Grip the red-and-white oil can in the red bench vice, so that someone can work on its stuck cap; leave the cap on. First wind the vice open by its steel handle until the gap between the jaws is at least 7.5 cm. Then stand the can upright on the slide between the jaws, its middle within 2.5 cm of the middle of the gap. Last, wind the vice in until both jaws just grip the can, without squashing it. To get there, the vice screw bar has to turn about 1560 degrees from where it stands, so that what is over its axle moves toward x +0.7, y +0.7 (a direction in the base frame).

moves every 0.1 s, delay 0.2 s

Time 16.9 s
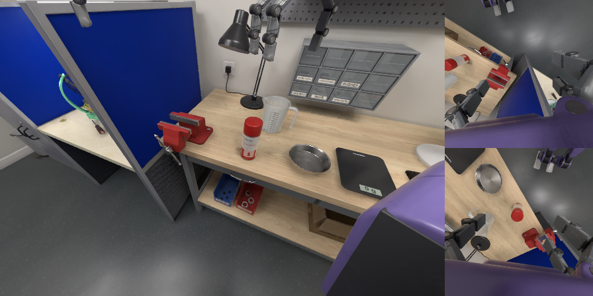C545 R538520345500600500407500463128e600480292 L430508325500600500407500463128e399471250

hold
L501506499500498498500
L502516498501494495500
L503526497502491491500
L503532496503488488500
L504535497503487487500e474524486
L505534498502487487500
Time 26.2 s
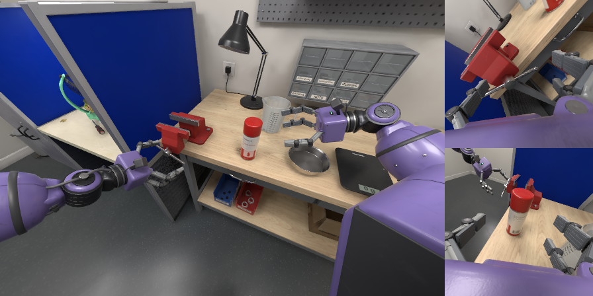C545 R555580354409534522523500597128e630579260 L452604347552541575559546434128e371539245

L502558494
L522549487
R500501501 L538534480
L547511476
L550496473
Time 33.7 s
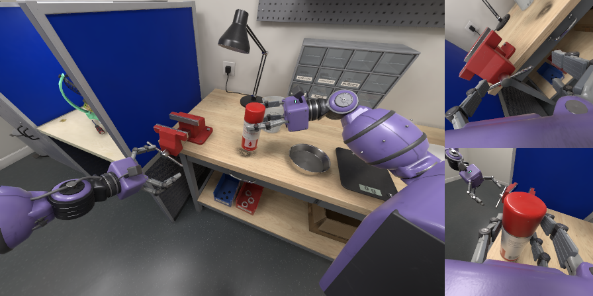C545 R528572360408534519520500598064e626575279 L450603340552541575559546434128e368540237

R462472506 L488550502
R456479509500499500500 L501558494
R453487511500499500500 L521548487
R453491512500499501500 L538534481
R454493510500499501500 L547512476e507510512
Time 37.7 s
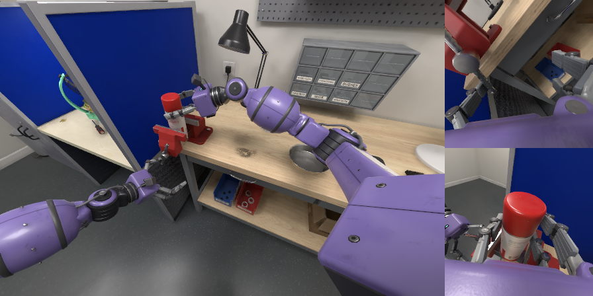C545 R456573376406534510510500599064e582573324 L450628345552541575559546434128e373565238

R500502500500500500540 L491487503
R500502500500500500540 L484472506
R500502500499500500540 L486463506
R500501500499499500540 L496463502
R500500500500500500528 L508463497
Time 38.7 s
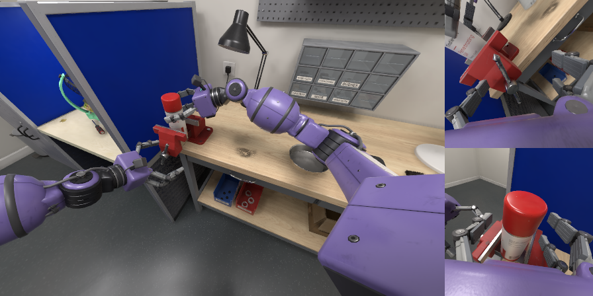C545 R456573376406534509510500600109e582574324 L453603344552541575559546434128e370541241

R509497500 L533519486
R518493499 L530530487
R528489497 L522540490
R535488496 L510539492
R537487496500499500500 L490519484
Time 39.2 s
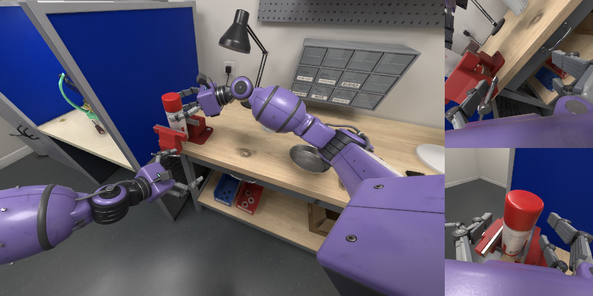C545 R462571375406534510510500599109e585573322 L470610337551540576559547435128e374548248

R536487496 L472498476
R536486495 L457492487
R536488496e525488486 L452498505
R530491499 L451502521
R522494500 L457502529
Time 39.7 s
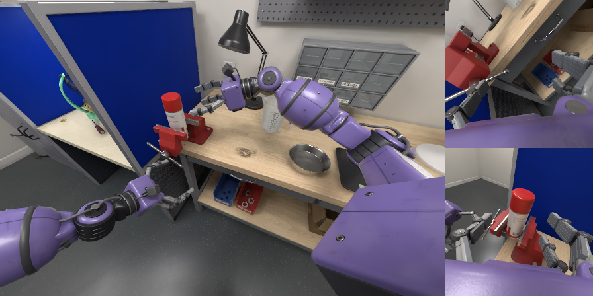C545 R482564373406534509510500600109e600568316 L458615331552541575559546434128e370552238

R511497500 L476500533
L498494533
R501500501 L514477519
L523462501
L535462488
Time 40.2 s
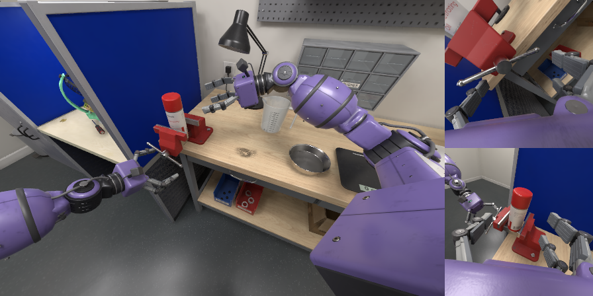C545 R490562373406534509510500600109e606565311 L446614347553540575559546434128e370553237

R501499497 L547473482
L550499479
L546521481
L533540485
L522549488
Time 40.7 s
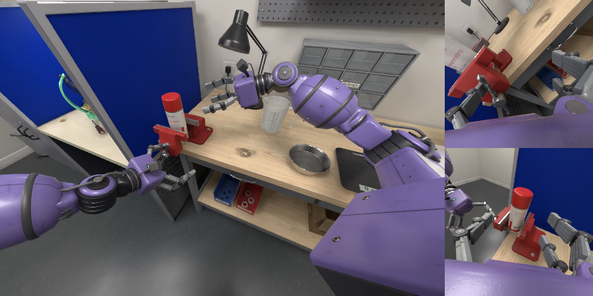C545 R490562372406534509509500600109e606565311 L464605340551540576561546435128e372539248

L511536492
L504515495
hold
hold
hold
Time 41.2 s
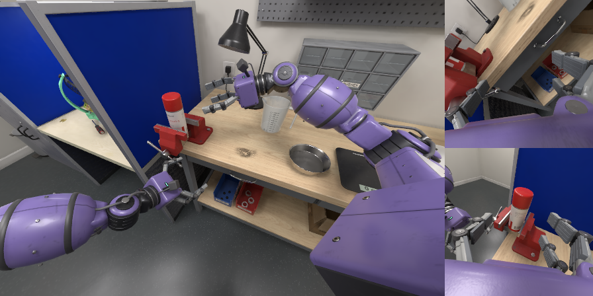C545 R490562372406534509509500600109e606565311 L472619337552540575559547434128e376554252

hold
L486492487
L470486477
L458489487
L453497505
L452502521
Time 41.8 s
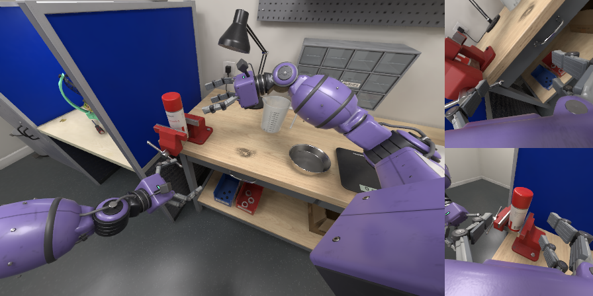C545 R490562372406534509509500600109e606565311 L465617332552541575559546434128e372550244

L458502528
L477500533
L498494533
R501500501 L514476520
L523462501
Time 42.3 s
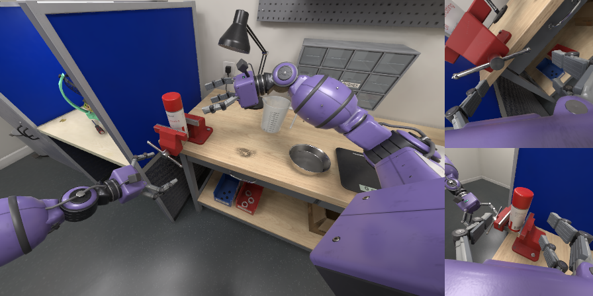C545 R490562372406534509509500600109e607565311 L444616343553541575559546433128e370552235

L534464487
L548473481
L550499479
L546521481
L532540485
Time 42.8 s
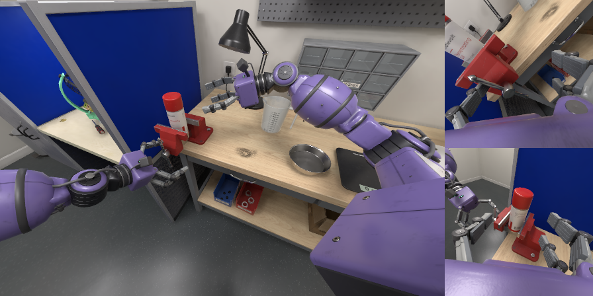C545 R490562373406534509509500600109e607565311 L458603344552541575561544434128e372536248

L520549486
L497529479
R500499499 L475501473
L459491487
L453498504
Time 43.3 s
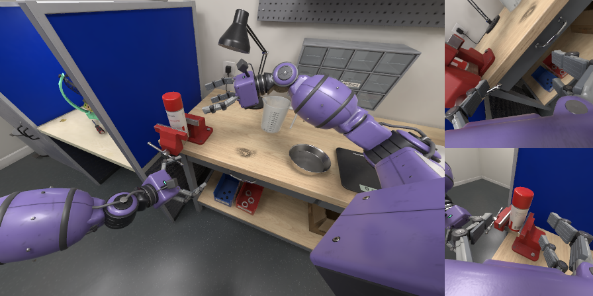C545 R490562372406534509509500600109e606565311 L469618335552541575559547434128e375549252

L452502520
R500501502 L457502528
L476500533
L498495533
L515477519
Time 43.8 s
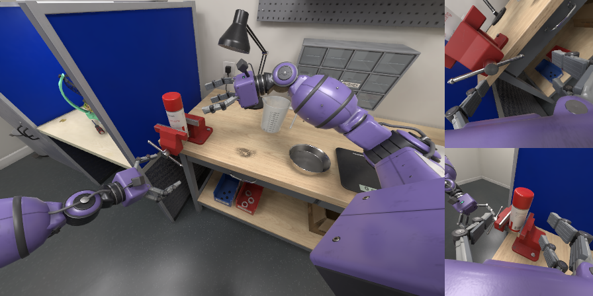C545 R490562372406534509509500600109e606565311 L446616340552541575559546434128e369549235

L523461501
L533464487
L547474482
L550500479
L546521481
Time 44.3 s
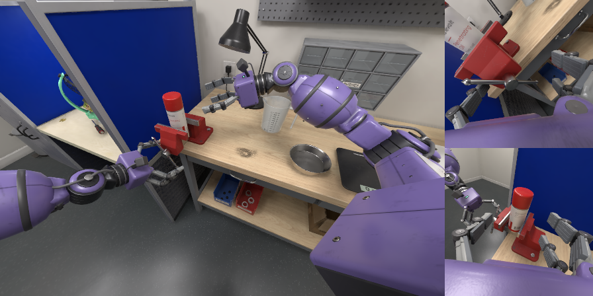C545 R490562373406534509509500600109e607565311 L453604346552541575561544434128e372536246

L532540485
L519549486
L497529479
L476502473
L458491486
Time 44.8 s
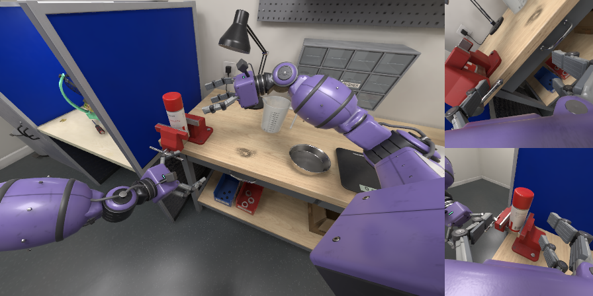C545 R490562373406534509509500600109e606565311 L471616339552540576559547435128e378544258

R499500499 L452498504e485495463
L453502520e491506472
L458502529e495517479
R500500500 L476500533e501516498
L497495532e507503520
